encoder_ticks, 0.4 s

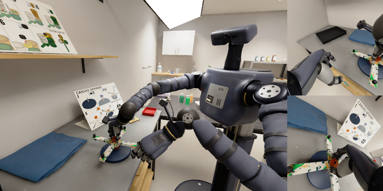R joints 81 3 -89 56 49 -103 116, 655 -77 90, 0 0 -100, 42 -91 0, 24, tips 16 28 124, 24 66 125, 6 68 125, -10 41 64, -21 39 58. L joints 41 39 -38 118 34 -82 80, 569 141 156, 17 -47 -86, -94 -35 0, 39, tips 15 -10 124, 15 -83 126, 6 -44 74, -10 -40 66, -22 -39 60. Torso joints 714. Camera 694 555 512, -28 -92 -28, -96 28 2
2968,2086,1035,2689,2607,877,3367,24,16,28,124,24,66,125,6,68,125,-10,41,64,-21,39,58,2519,2489,1620,3387,2432,1120,2953,39,15,-10,124,15,-83,126,6,-44,74,-10,-40,66,-22,-39,60,714

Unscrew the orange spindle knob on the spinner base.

2971,2289,1018,2978,2570,1166,2968,9,16,46,118,23,56,122,6,57,121,-10,41,61,-20,40,54,2519,2490,1621,3387,2432,1120,2953,38,15,-10,124,15,-83,126,6,-44,74,-10,-40,67,-21,-39,59,714
